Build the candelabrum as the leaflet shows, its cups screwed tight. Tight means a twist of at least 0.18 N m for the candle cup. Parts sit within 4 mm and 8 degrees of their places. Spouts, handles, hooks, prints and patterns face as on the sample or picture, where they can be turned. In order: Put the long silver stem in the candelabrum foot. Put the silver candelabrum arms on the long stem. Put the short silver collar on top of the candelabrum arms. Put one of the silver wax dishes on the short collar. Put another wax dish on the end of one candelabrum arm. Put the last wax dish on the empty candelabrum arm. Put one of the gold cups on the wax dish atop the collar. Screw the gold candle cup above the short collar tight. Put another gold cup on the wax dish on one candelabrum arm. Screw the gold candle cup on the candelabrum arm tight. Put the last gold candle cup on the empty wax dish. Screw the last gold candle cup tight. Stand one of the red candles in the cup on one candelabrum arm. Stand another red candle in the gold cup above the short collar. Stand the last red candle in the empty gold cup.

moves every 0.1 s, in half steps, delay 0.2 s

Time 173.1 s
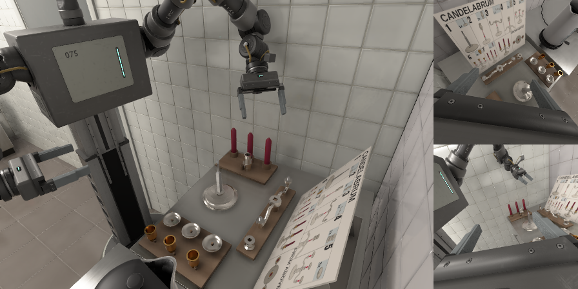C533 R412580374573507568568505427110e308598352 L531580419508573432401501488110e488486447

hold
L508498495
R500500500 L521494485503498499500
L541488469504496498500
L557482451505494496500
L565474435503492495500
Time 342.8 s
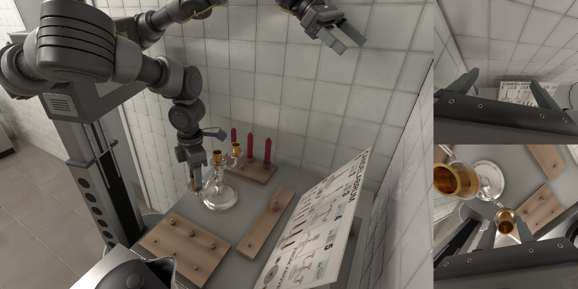C533 R478616390500600500548500412041e447512350 L581531407559553439429498430110e484502475

R499500502500382500500
R500498500500382500500
R500498500500382500500e498500499
R500500500500384500500
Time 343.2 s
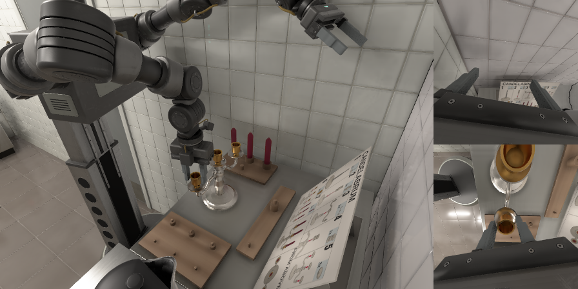C533 R478616390500600500597500477041e447512350 L581531407559553439429498430110e484502475

R500502500500382500500
R500500500500382500500
R498498499500406500500
R499498502500452500500
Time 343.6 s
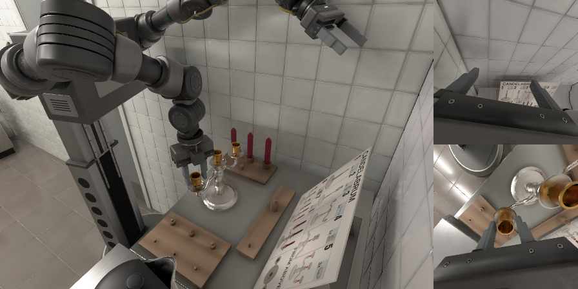C533 R478616390500600500582500557041e447511351 L581531407559553439429498430110e484502475

hold
hold
hold
R500500500500500500460
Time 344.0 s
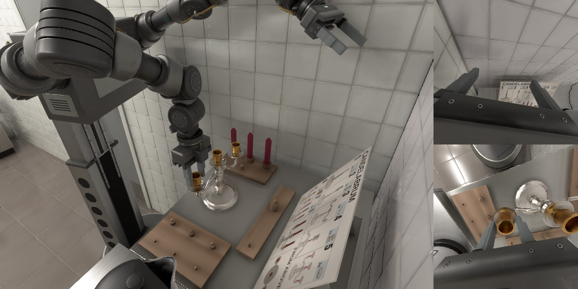C533 R478616390500600500560500580041e447510351 L581531407559553439429498430110e484502475

R500500500500500500460
R500500500500500500461
hold
R500500500500526500500
R500500500500570500500
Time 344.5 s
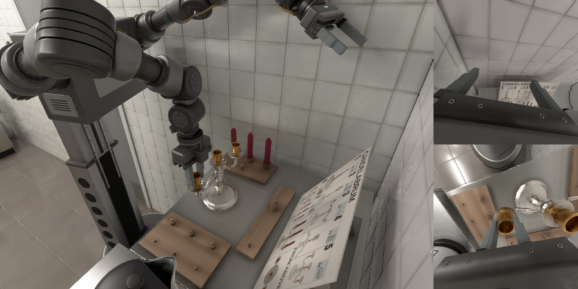C533 R478616390500600500560500580032e447510351 L581531407559553439429498430110e484502475

R500500500500604500500
R500500500500616500500
R500500500500618500500e498512492
R500500500500620500500
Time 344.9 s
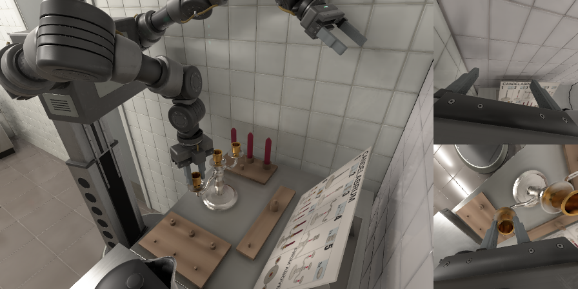C533 R478616390500600500582500557031e447512350 L581531407559553439429498430110e484502475

R500500500500618500500
R500500500500618500500
R500500500500620500500e498512492
R500500500500620500500
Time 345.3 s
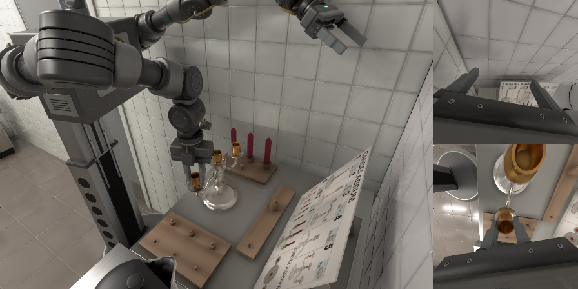C533 R478616390500600500595500468031e446515348 L581531407559553439429498430110e484502475

R500500500500618500500
R500500500501618498500
R500500500500618500500e499514494
R500500500500618500500
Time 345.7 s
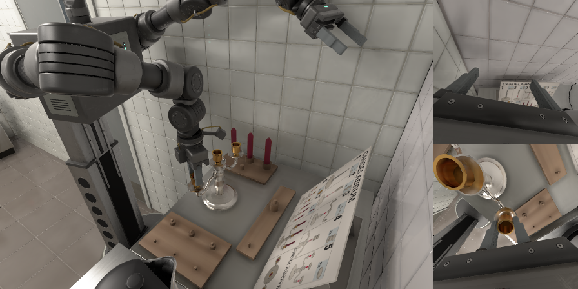C533 R478616390500600500548500413031e446518347 L581531407559553439429498430110e484502475

R500500500500616500500
R500500500500618500500e497510493
R500500500500618500500
R500500500500618500500e500502500
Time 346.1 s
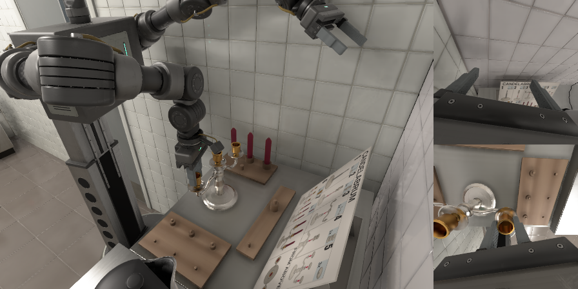C533 R478616390500600500468500405031e446522345 L581531407559553439429498430110e484502475

R500500500500618500500e501490503
R500500500498618499500
R500500500500620500500
R500500500500618500500e500502500
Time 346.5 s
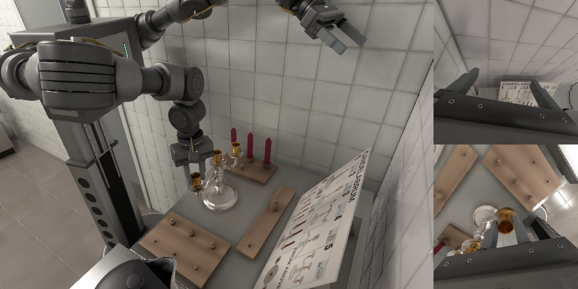C533 R478616390500600500405500470031e446522345 L581531407559553439429498430110e484502475

R500500500500618500500e501486506
R500500500500618500500
R500500500500620500500
R500500500500620500500e499514494
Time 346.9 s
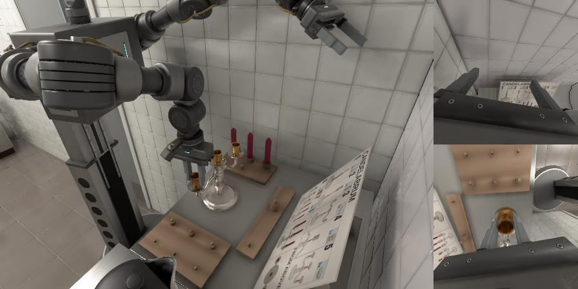C533 R478616390500600500414500551031e446522345 L581531407559553439429498430110e484502475

R500500500500618500500
R500500500500616500500e501490503
R500500500500592500500
R500500500500550500500
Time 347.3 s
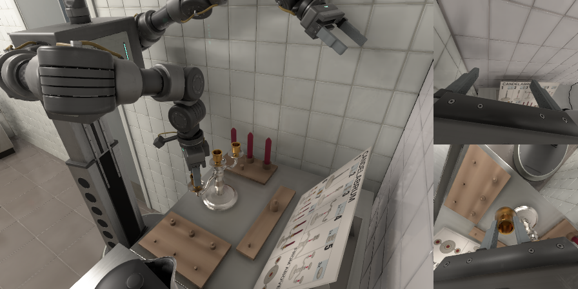C533 R478616390500600500481500598031e446524345 L581531407559553439429498430110e484502475

hold
hold
hold
R500500500500498500510
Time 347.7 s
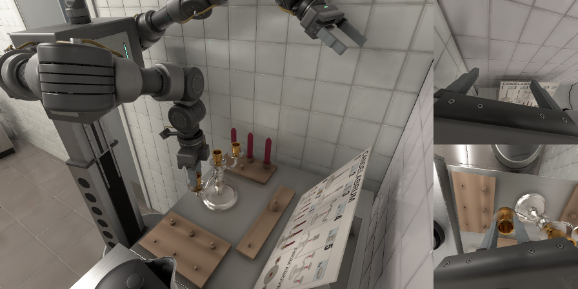C533 R478616390500600500523500597031e446523345 L581531407559553439429498430110e484502475

hold
hold
hold
R499500502500492500500
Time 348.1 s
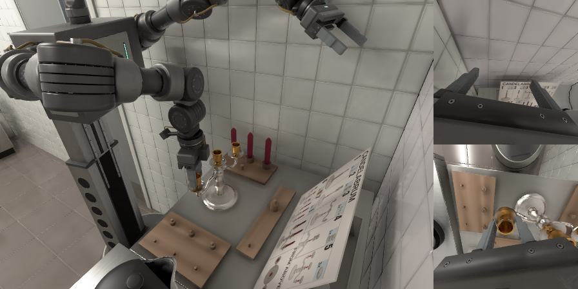C533 R478616390500600500523500597042e446523345 L581531407559553439429498430110e484502475

R499500502500454500500e501488503
R500500500500412500500
R500498500500388500500
R500498500500384500500e502480508
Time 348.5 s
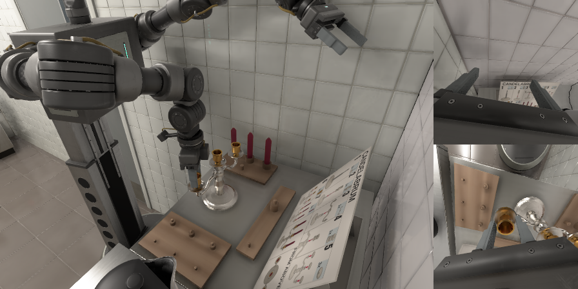C533 R478616390500600500510500599041e446522345 L581531407559553439429498430110e484502475

R498500499500380500500
R498500499500382500500
R500500500500382500500
R502498501500380500500e504482509
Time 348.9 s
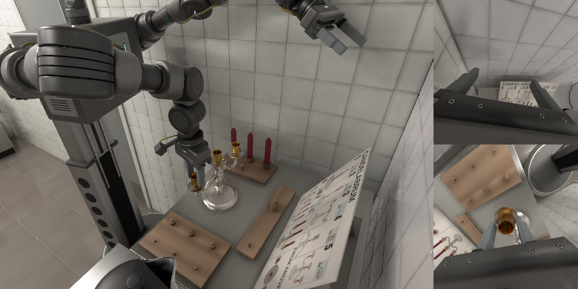C533 R478616390500600500428500569041e446518347 L581531407559553439429498430110e484502475

R500500500498382499500
R500498500498382499500
R499500502500382500500e502484508
R499500502500380500500
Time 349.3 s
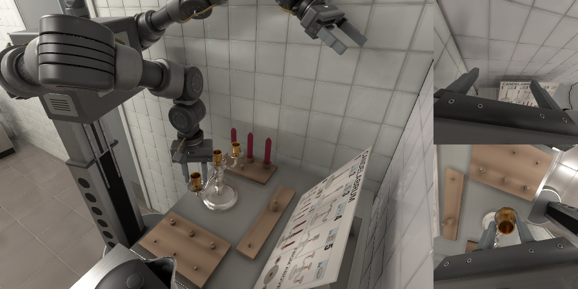C533 R478616390500600500400500492041e447515348 L581531407559553439429498430110e484502475

R500500500500380500500
R500498500500382500500e501482510
R500500500500382500500e499492502
R500500500500382500500
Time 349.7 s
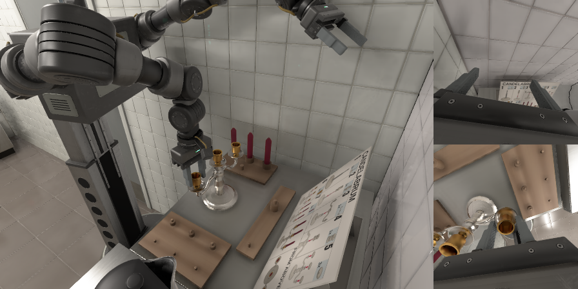C533 R478616390500600500431500427041e447513350 L581531407559553439429498430110e484502475

R500500500500382500500
R500500500500380500500
R500498500500382500500e497508493
R499498502500382500500
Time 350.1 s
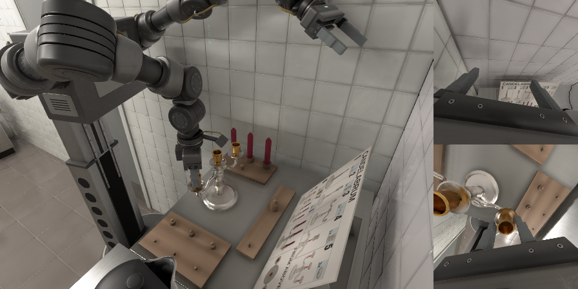C533 R478616390500600500508500400041e447511351 L581531407559553439429498430110e484502475

R498500499500382500500
R500500500500382500500
R500500500500382500500e499506494
R499500502500380500500
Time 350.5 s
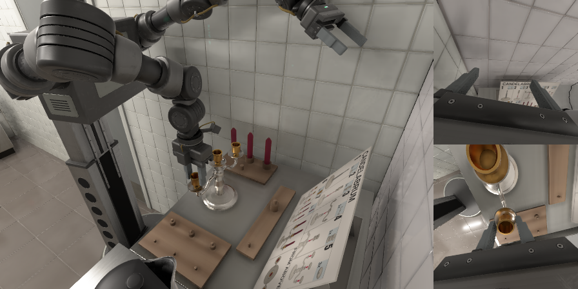C533 R478616390500600500585500448041e447511350 L581531407559553439429498430110e484502475

R498500499500380500500
R500500500500382500500
R500500500500382500500
R499500502500390500500
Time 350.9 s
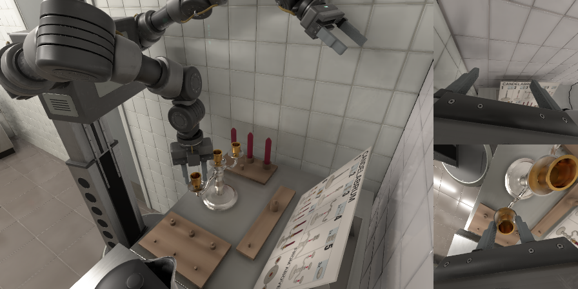C533 R478616390500600500596500529041e447511350 L581531407559553439429498430110e484502475

R499498502500428500500
R499498502500470500500
R500500500
hold
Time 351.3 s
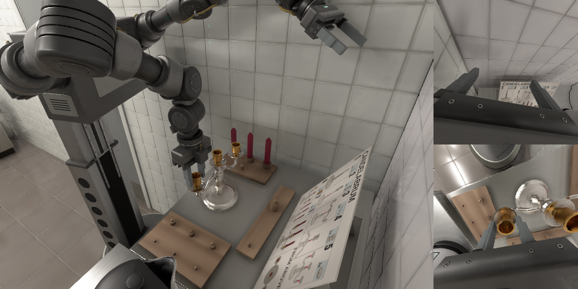C533 R478616390500600500561500579041e447509352 L581531407559553439429498430110e484502475

hold
R500500500500500500460
hold
hold
hold
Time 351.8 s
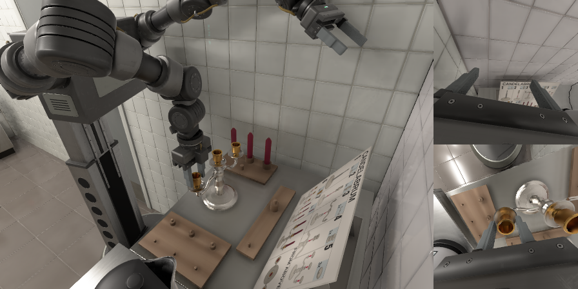C533 R478616390500600500560500580034e447509352 L581531407559553439429498430110e484502475

R500498500499526502500e502496504
R500498500500570500500
R500500500500604500500
R500500500500616500500
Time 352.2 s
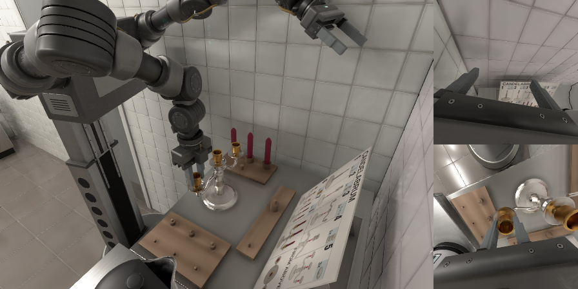C533 R478616390500600500570500572031e447509352 L581531407559553439429498430110e484502475

R500500500500618500500e499512494
R500500500500620500500
R500500500500620500500
R500498500500618500500
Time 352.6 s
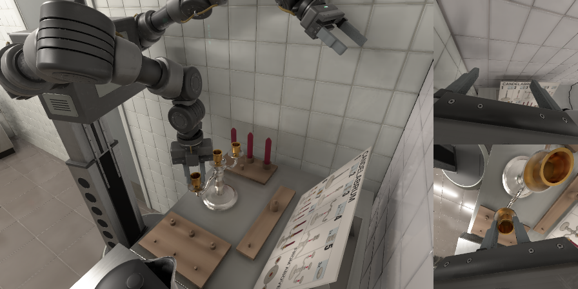C533 R478616390500600500600500499031e447512350 L581531407559553439429498430110e484502475

R500498500500618500500
R500498500500618500500e500514496
R500498500500618500500
R500500500500620500500e499510494
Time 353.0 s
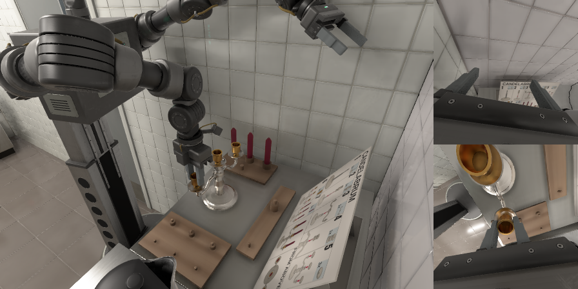C533 R478616390500600500566500425031e446516348 L581531407559553439429498430110e484502475

R500500500500620500500
R500500500500616500500
R500500500501618498500
R500500500501618498500e497512493
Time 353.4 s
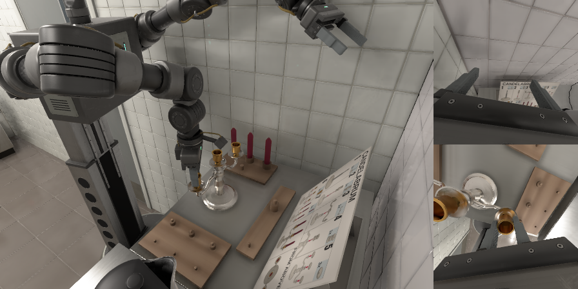C533 R478616390500600500488500401031e446518347 L581531407559553439429498430110e484502475

R500500500501618498500
R500500500501618498500
R500500500501620498500
R500500500501620498500e498500499
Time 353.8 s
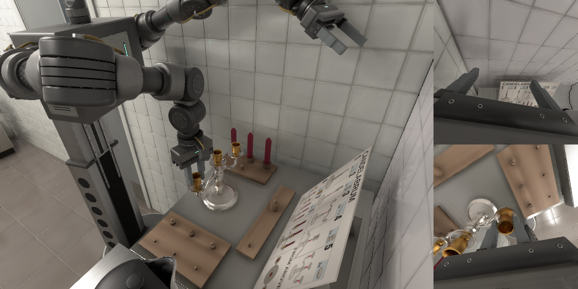C533 R478616390500600500425500434031e446521346 L581531407559553439429498430110e484502475

R500500500500618500500e501488503
R500498500500618500500
R500498500498620499500e499506497
R500498500498620499500e499506497
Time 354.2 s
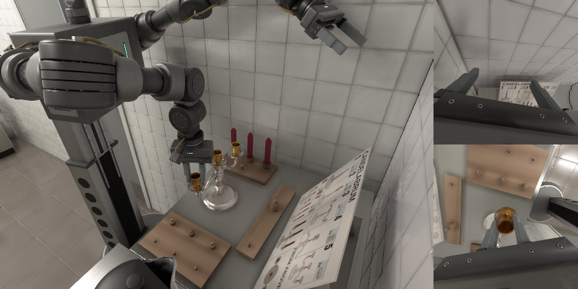C533 R478616390499600500401499511031e446522346 L581531407559553439429498430110e484502475

R500500500498618499500e501488503
R500498500498618499500
R498498499498618499500e500502500
R498500499500618500500
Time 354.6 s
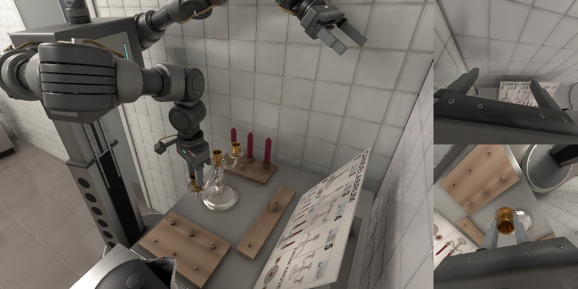C533 R478617390500600500451500587031e446523345 L581531407559553439429498430110e484502475

R498498499500592500500
R500498500500550500500
hold
hold
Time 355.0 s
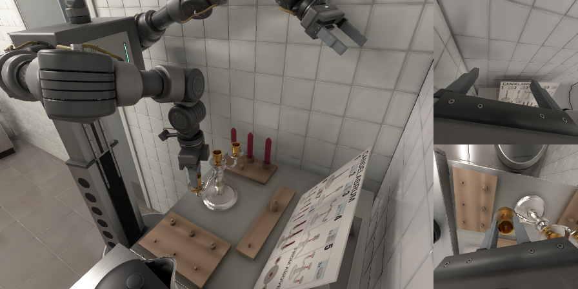C533 R478617390500600501516500599031e445525344 L581531407559553439429498430110e484502475

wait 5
R500498500500500500511
hold
hold
hold
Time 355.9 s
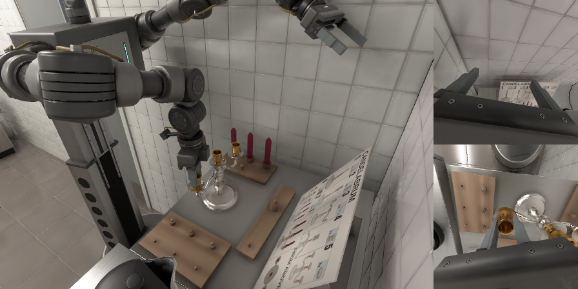C533 R478617390500600501523499597037e445525344 L581531407559553439429498430110e484502475

R497500501500474500500e501486506
R497500501500430500500
R499498502498396499500
R499498502500384500500
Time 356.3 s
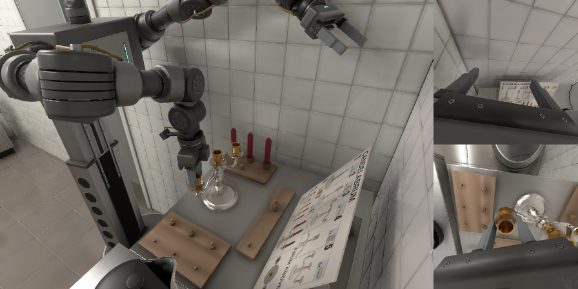C533 R478616390500600501522499598042e446524345 L581531407559553439429498430110e484502475

R500498500500382500500
R501500498500382500500e501482506
R500500500498380499500
R500500500498382499500
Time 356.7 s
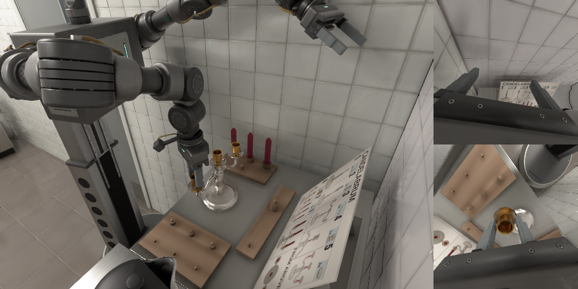C533 R478616390500600500452500588042e446521345 L581531407559553439429498430110e484502475

R500500500500382500500e502484508
R500498500500382500500
R500498500500382500500
R500500500500382500500
